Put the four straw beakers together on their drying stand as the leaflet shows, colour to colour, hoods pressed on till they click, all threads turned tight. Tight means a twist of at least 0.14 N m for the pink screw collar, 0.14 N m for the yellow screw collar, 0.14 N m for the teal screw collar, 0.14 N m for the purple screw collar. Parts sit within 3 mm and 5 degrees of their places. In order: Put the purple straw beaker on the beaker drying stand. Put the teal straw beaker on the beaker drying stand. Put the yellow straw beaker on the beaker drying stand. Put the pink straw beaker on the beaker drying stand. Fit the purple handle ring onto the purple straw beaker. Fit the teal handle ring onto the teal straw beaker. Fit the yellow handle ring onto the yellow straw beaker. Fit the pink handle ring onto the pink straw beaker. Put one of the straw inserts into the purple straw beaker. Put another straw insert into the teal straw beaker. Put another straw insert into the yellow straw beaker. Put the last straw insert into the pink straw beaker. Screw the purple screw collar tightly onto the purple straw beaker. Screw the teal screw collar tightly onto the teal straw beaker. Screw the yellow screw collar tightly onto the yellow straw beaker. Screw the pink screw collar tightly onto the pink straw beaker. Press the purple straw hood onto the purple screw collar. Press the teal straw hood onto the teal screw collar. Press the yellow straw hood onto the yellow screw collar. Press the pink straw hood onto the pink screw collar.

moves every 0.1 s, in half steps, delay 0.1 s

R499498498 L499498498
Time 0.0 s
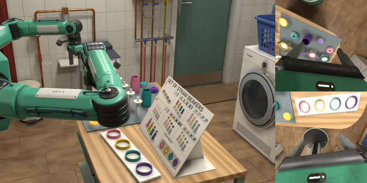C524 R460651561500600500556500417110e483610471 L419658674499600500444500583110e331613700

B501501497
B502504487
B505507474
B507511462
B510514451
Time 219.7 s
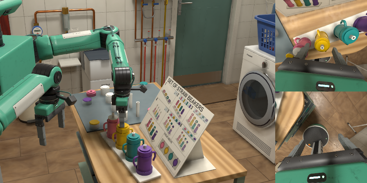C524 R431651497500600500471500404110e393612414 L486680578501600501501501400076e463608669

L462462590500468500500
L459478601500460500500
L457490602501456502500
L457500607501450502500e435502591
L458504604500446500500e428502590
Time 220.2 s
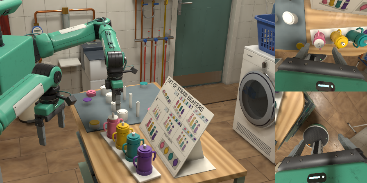C524 R431651497500600500471500404110e393612414 L477673599502600500530499405076e452605688

L458508604500442500500
L457512602501440502500
L457514602501434502500
L457516602500430500500
L457518602500428500500
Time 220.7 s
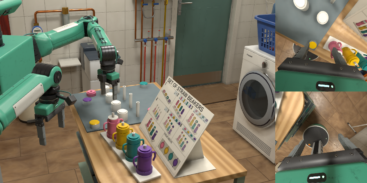C524 R431651497500600500471500404110e393612414 L465675628501600500579499439076e425610715

L458520600498428501500
L460520599500428500500
L459522601500426500500
L458522600501428502500
L458522600501432502500
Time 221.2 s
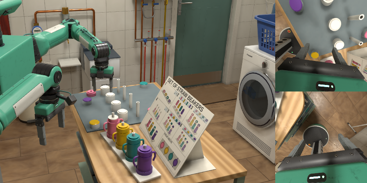C524 R431651497500600500471500404110e393612414 L455681655501600500600499500076e395619729

L458522600500434500500
L458524600500436500500
L460522599500442500500e391526504
L460522599500446500500e396526496
L458522600500450500500e398526491
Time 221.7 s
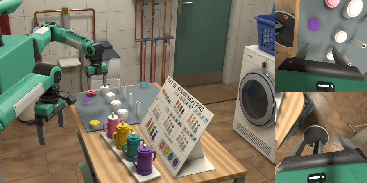C524 R431651498500600500471500404110e393613414 L446687678500600500587500550076e370624732

L460522599501454502500e412522488
L459528597501458502500
L461532593502462499500
L465534580502470499500
L474534562500478500500
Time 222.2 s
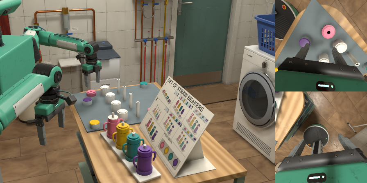C524 R431651498500600500471500404110e393612414 L435694704500600500560500580076e346629729

L484532538500486500500e486506494
L492524518
L496512505502498499500
hold
hold
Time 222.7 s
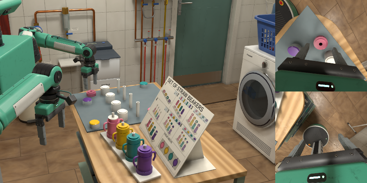C524 R431651498500600500471500404110e393612414 L432701713500600501550500587076e341630727

hold
hold
hold
L500498496
hold
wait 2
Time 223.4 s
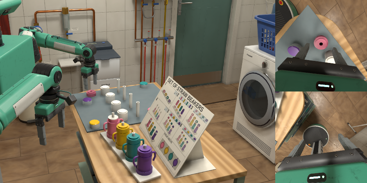C524 R431651498500600500471500404110e393612414 L432701713500600501550499587076e341630727

L497508499
L497518499
L497532499
L500540500
L500540500e514500504
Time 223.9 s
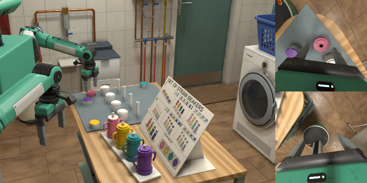C524 R431651498500600500471500404110e393612414 L432706713500600501550499587076e342629728

L498532501e513504502
L497522499e510502502
L497514499e505500502
L499506498
hold
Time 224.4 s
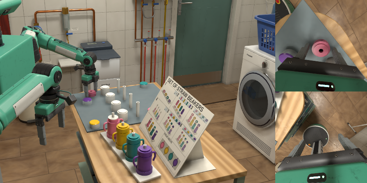C524 R431651498500600500471500404110e393612414 L432713713500600501550499587076e345629728

hold
hold
L497498499500500500460
L497498499500500500460
L497498499500500500460
L499498498500500500490
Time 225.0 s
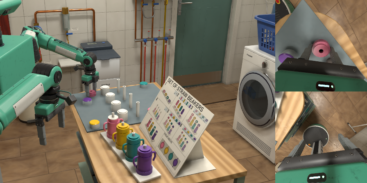C524 R431651498500600500471500404110e393612414 L432713713500600501550499587056e345629728

L499490498500500500490
L498474501500500500490
L498454496
L502438490500496500500e489506497
L509432470500490500500e504508500
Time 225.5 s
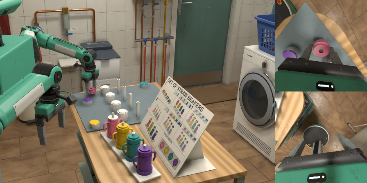C524 R431651498500600500471500404110e393612414 L432707712500600501550500587056e343629728

L519434442500482500500e526504506
L526442418500474500500
L532452406500468500500
L535460400498462501500
L536466397498456501500
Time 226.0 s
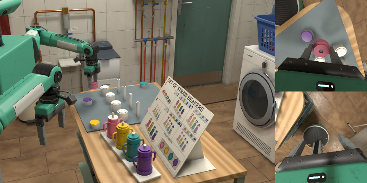C524 R431651498500600500471500404110e393612414 L438692695500600501530499595056e351629730

L536470397498450501500
L535474395500446500500
L537474394499442498500
L537474394497438499500
L535474395497434499500
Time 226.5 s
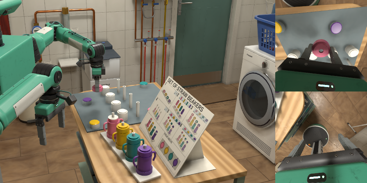C524 R431651498500600500471500404110e393612414 L449685665499600501477499597056e385621731

L533474396498432501500e626462469
L536474397497432499500e627456457
L538472398499434498500e623458450
L536474397499436498500e618464441
L535474395497438499500e612464434
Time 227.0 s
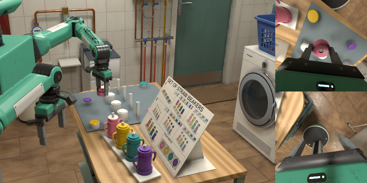C524 R431651497500600500471500404110e393612414 L459678638499600501426499567056e418611720

L534474398497444499500
L536474397498448501500
L536474397500454500500
L535478395500458500500e588474410
L534486402499464498500e574474413
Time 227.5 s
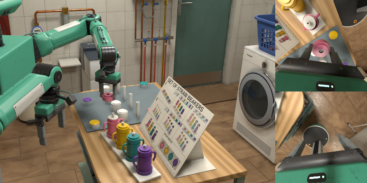C524 R431651497500600500471500404110e393612414 L468673614499600500405499532056e438604704

L529496414497470499500
L521508437497478499500
L511516465499488498500
L506516486499494498500
L501508497
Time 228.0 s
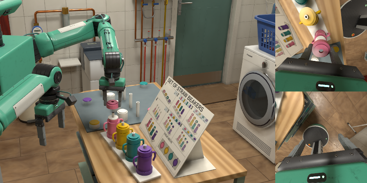C524 R431651497500600500471500404110e393612414 L474675596499600500401499512056e453601686

hold
hold
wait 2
L497500504
hold
L497498504
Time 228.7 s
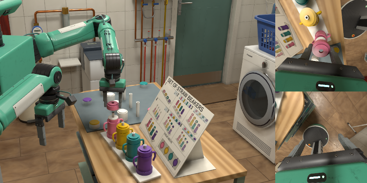C524 R431651497500600500471500404110e393612414 L474675596499600500401499512056e453602686

hold
hold
hold
Re500490500 L498510501
L498524501
L498538501
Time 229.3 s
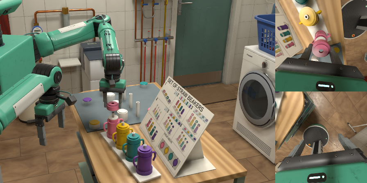C524 R431651497501600500471500404110e393612414 L474676597499600500401499512056e453602686

L498544501
L500538500
L498528501
L498520501
L498516501
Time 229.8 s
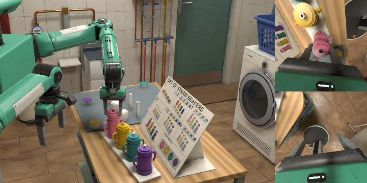C524 R431651497500600500471500404110e392611413 L474686597499600500401499512056e454607685

L498516501
L498516501
L498514501e504504495
L498512501e503498494
Le503502496
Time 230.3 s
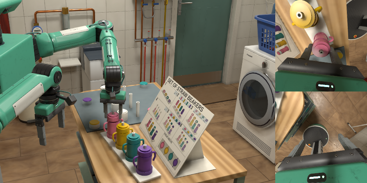C524 R431651497500600500471500404110e392611413 L474690597499600500401499512056e455608684

hold
hold
hold
L496510502500516500500
L496508502500536500500
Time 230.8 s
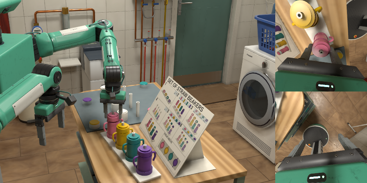C524 R431651497500600500471500404110e392611413 L474690597499600500401499516056e455608684

L496508502500562500500
L496508502500584500500e502506499
L497508504500604500500e501500497
L497508504500612500500e501500497
L497508504500618500500e503506496
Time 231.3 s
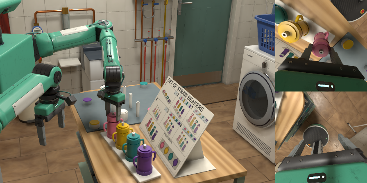C524 R431651497501600500471500404110e392611413 L474690597499600500431499573056e455608684

L496508502500618500500e504506498
Re503504501 L497508504500618500500e503502496
L499508503499618498500e501502497
L499508503500616500500e501502497
L499510503502616499500e503502496
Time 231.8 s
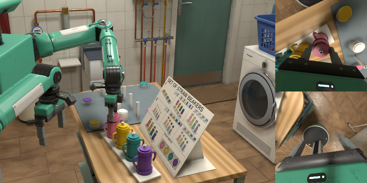C524 R431651497501600500471500404110e393611413 L474690597500600501528500596056e455608684

L497510504500616500500e502506499
L499510503500616500500e502506499
L499510503500616500500e502504499
L499510503502616499500e503504496
L498510501501618497500e502504499
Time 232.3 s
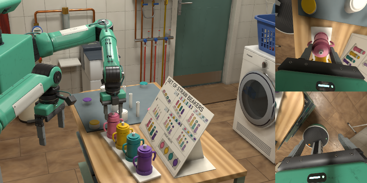C524 R431651497501600500471500404110e393611413 L474690597500600501597500525056e455607684

L498510501499618498500e500504500
L499510503500618500500
L499510503500616500500
L498510501501616497500e502504499
L498510501501618497500e503502496
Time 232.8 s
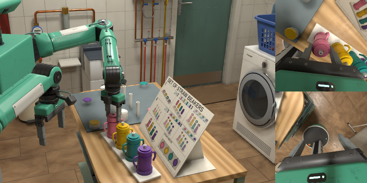C524 R431651497501600500471500404110e393611413 L474690597500600500563500422056e455607684

L498510501499618498500e501500497
L498510501500618500500
L498510501500616500500
L498510501500618500500e502508499
L496510502500618500500e501504502
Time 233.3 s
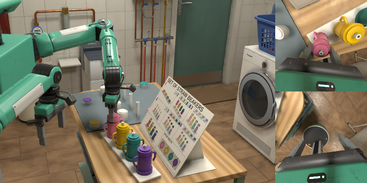C524 R431651497501600500471500404110e393611414 L474690597500600500474500403056e455607683

L496510502500614500500e501504502
L496510502500602500500e501508502
L496508502500580500500e502508499
L496504502498546501500e500502500
L496500502498518501500
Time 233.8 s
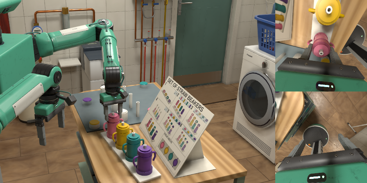C524 R431651497500600500471500404110e393611413 L474690596500600500409500459056e455607684

hold
hold
L496500502500500500512
hold
hold
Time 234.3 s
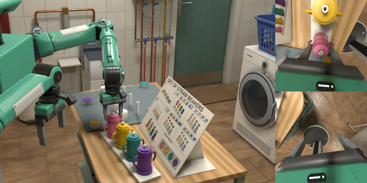C524 R431651497500600500471500404110e393611413 L474691597500600500408500460068e455607684

hold
L498498501500498500500
L498498501500484500500
L498498501500462500500
L498496501500436500500
L498494501500412500500e500496500
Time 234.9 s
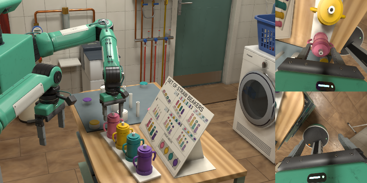C524 R431651497500600500471500404110e393611413 L474690597500600500421499438068e455607684

L499492503499394498500
L499488503499384498500
L498486501498382501500e499492498
L498488501498380501500e501492497
L498488501500378500500e501490497
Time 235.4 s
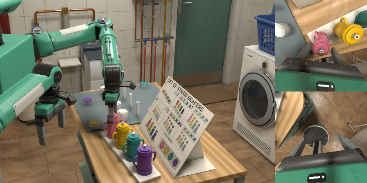C524 R431651497500600500471500404110e393611413 L474688597501600499511499401068e455605684

L496490502500378500500e501494497
L496492502500378500500e501496497
L499494503500378500500e502500499
L498498501498378501500
L498498501498378501500e502496495
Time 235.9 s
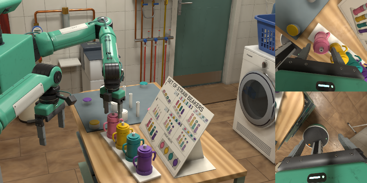C524 R431651497500600500471500404110e393611413 L474686597501600500593499464068e455604684

L498500501500378500500
L498498501500380500500
L498498501498380501500e502500499
L498498501498380501500
L498498501500378500500e503498496
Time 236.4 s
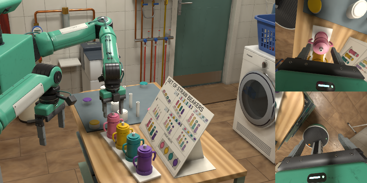C524 R431651497500600500471500404110e393611413 L474686597500600501582500557068e455604684

L496500502500378500500e501498497
L498498501500378500500
L498498501498382501500e500498500
L498500501498398501500
L496500502500416500500
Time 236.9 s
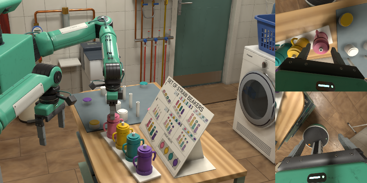C524 R431651497500600500471500404110e393611413 L474686597499600500481499598068e455603683

L496500502500450500500
L498498501
hold
hold
L498498501500500500460
L498498501500500500460
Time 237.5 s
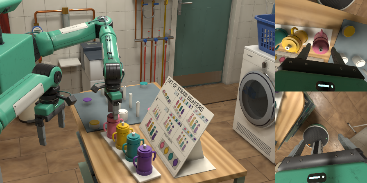C524 R431651497500600500471500404110e392611413 L474686597499600500460499592068e455603683

L498498501500500500460
L498498501499500498460
L498498501499500498490
L499498503500500500490
L498504501500500500490
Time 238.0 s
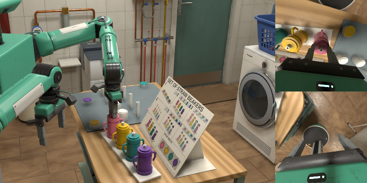C524 R431651497500600500471500404110e392611413 L474686597499600500460500592040e455603684

L498512501e503502494
L497520499
L498528501
L498530501501510502500
L498528501499526503500
